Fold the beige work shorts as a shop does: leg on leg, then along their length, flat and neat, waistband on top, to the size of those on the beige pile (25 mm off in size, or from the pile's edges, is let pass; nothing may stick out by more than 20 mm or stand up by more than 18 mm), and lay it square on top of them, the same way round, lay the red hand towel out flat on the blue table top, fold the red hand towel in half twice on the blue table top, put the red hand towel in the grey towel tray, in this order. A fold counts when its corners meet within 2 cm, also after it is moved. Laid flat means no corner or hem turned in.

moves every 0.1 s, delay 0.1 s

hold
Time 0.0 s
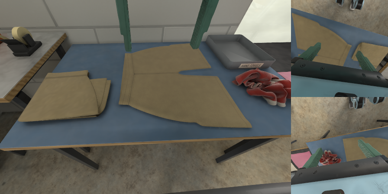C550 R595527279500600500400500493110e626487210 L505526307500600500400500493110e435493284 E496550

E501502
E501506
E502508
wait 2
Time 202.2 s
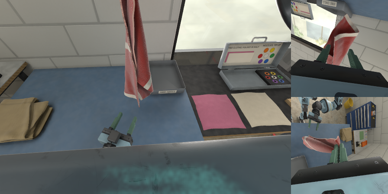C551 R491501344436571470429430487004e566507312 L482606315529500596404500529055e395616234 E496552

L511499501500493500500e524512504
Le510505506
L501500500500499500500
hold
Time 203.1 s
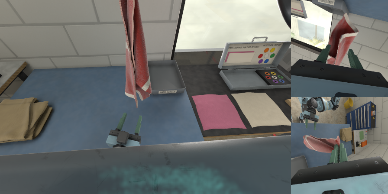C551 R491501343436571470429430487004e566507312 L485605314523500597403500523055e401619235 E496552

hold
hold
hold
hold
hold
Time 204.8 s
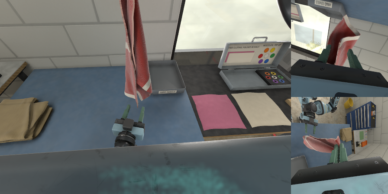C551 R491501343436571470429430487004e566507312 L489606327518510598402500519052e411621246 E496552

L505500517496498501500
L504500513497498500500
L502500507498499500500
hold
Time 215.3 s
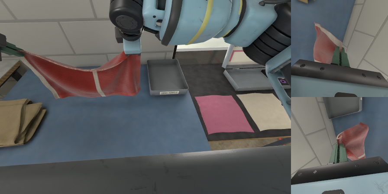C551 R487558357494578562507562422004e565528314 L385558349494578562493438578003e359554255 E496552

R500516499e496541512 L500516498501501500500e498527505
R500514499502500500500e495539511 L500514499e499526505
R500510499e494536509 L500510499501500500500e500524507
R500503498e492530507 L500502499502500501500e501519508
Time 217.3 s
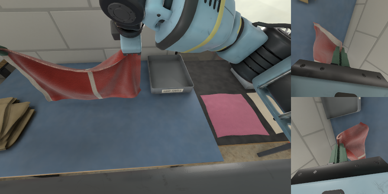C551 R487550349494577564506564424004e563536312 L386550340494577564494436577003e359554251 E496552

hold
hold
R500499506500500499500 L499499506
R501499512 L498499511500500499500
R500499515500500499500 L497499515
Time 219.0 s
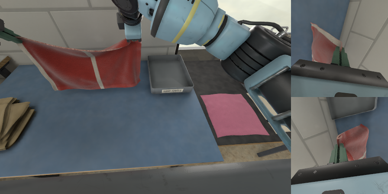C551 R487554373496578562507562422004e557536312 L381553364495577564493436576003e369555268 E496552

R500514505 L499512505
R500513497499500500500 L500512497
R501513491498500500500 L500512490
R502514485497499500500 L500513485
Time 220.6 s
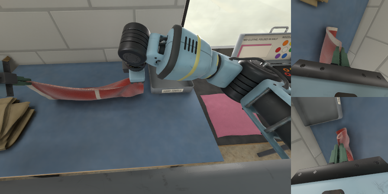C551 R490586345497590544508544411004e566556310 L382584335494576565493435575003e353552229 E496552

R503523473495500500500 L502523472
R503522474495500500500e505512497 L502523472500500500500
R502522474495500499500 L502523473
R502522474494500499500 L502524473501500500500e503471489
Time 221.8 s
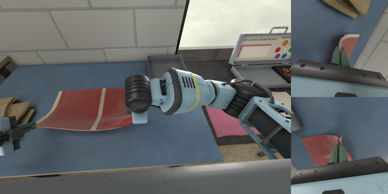C551 R493612314499598519508519402004e570570306 L385612304495575566493434575003e354526214 E496552

R501513484494500499500 L500515483
R501513485494500500500 L501515485
R502512486494500500500 L502513486
R502510487495500499500 L501512487501500501500
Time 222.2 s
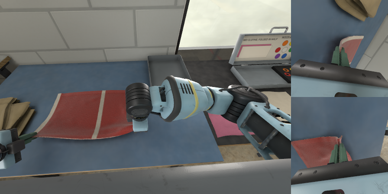C551 R494617308499599511508511401004e570574305 L386618297495575566493434575003e354527213 E496552

R501509487495500499500 L501512487
R500509488495500500500 L501512488
R501509490495500500500 L501511489
R501508491496500500500 L500509490
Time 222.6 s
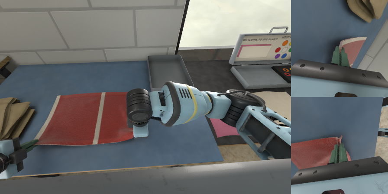C551 R494621303500600505508505400004e570576304 L386623292494574567493433574003e353528213 E496552

R501506492496500500500 L500508491
R500504495 L500505495
L501502498
hold
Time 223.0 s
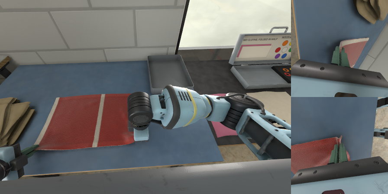C551 R494624300500600500508500400004e570578303 L386626288494574567493433574003e353529213 E496552

L500500500
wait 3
L499500500
hold
hold
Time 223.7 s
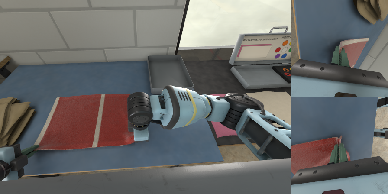C551 R494624300500600500508500400004e570578302 L386626288494574567493433574003e353529213 E496552

hold
R500500500500500500520 L500500501500500500513
hold
L500500500
hold
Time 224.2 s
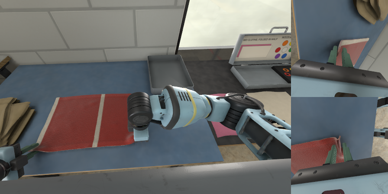C551 R494624300500600500508500400024e570578302 L386626288494574567493433574016e353529213 E496552

R500500500500500500520
hold
hold
hold
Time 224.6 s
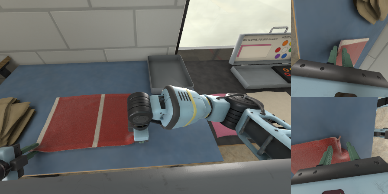C551 R494624300500600500508500400044e570578302 L386626288494574567493433574016e353529213 E496552

R500500499 L500500499
R500499499 L500500496
R500497499 L501499494
R500495499 L501498492499500500500
R500493499 L501497492498500500500
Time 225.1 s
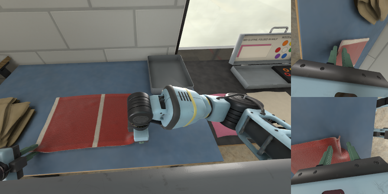C551 R494623300500600500508500400044e570578303 L386626287494574567493433574016e353528212 E496552

R500491500 L501495492497500500500
R501487501e500488506 L500492492495500499506
R502482501e501479510 L500489492492500499500
R503479502e502477510 L501484494490500499511
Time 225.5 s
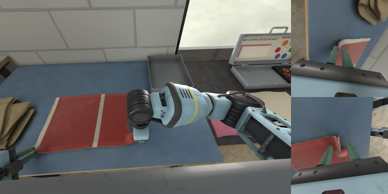C551 R494618300500600500508500400044e570573305 L386623283495578562493438578022e355521211 E496552

R503478504502500500500 L500480497488500499500
R502479507504499500500e502482506 L500478504488500499506
R502480510506499500500e502477507 L499476511488500499500
R501482512507500501500e503475506 L498476516487500498505e521455535
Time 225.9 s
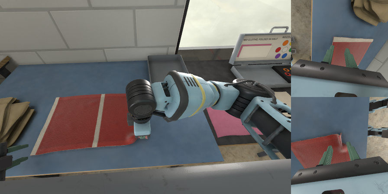C551 R495609302500600505509504401044e571564308 L386614283496588548492452588034e360505217 E496552

R501485512507500501500e503481504 L498477519487500498500e531449547
R501489511506500501500 L499481519489500499503e540451553
R501492509504500500500 L501487516492500499500e539462546
R500495507503500500500 L501492513495500499500e533475536
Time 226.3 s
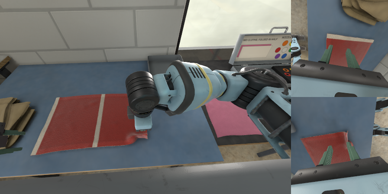C551 R496604306499599513509513401044e572559309 L385606289497595532492467594042e371490233 E496552

R499495505503500500500 L499493511496500499500e530481530
R499496505503500501500 L498493513496499499500e521488521
R500496507504500501500 L498492516495499499500e497503501
R500497507503500500500 L499494514495500499503e481513489
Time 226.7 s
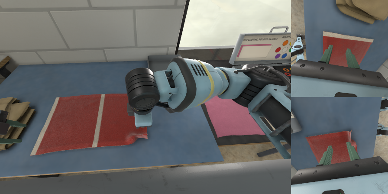C551 R496601309499598518509518402044e572557310 L385603295498597525492474596042e383481246 E496552

R499498503 L500497506e485510490
R499499501501500500500 Le495503496
hold
R501500500
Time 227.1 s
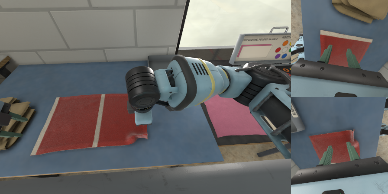C551 R496600310499598521509521403044e572556310 L385601299498598521492479597045e378485243 E496552

hold
hold
R497503497498500500496
R494507494497500500490
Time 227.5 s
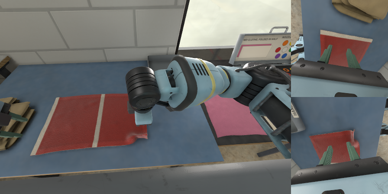C551 R496600310499598521509521403044e572556310 L385601299498598521492479597045e378485243 E496552

R491510491496500500500
R490512489496500500493
R489514488495500499500
R489515488495500499493
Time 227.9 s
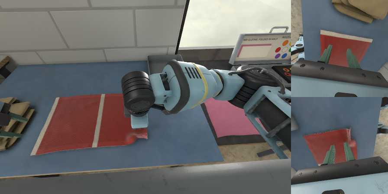C551 R492604307499599516509516402027e569559309 L385601298498598521492479597045e378484243 E496552

R489516488494500500500
R489517488494500500494
R490518488495500500500
R491517489496500500495
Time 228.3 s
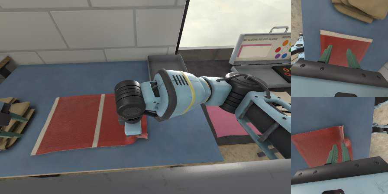C551 R488611302500600507509507401014e563564308 L385601298498598521492479597045e378484243 E496552

R492516490497500500500
R492515491497500500500
R494513493497500500500
R496510495498500500500
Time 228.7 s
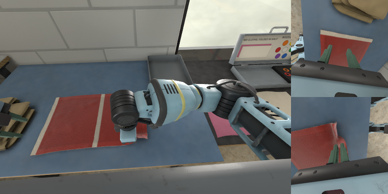C551 R484618297500600502509502400008e560569307 L385601298498598521492479597045e378484243 E496552

R497506497499500500500
R499502499499500500503
R500500500500500500503
R500500500500500500503
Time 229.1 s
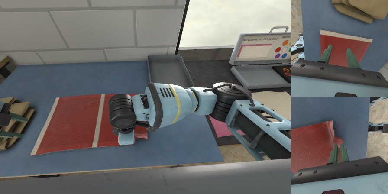C551 R483621296500600500509500400008e559571306 L385601298498598521492479597045e378484243 E496552

R500500500500500500497
hold
hold
hold
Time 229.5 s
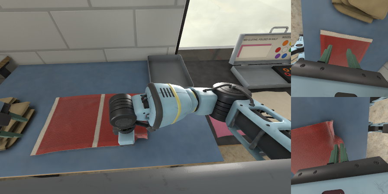C551 R483621296500600500509500400006e559571306 L385601298498598521492479597045e378484243 E496552

R501502500
R501505499
R501506499
R500506499
R500506499
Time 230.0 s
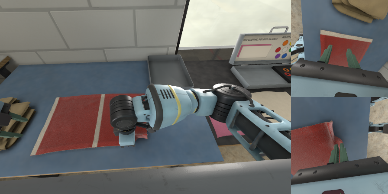C551 R483623296500600500509500400006e559572306 L385601298498598521492479597045e378484243 E496552

R501506499
R501505499
R501505499
R501506499
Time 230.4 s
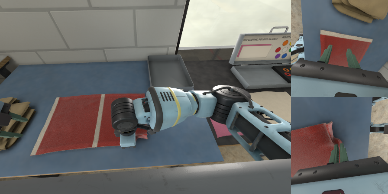C551 R483625295500600500509500400006e559573305 L385601298498598521492479597045e378484243 E496552

R501506499
R501506499
R501506499
R501506499
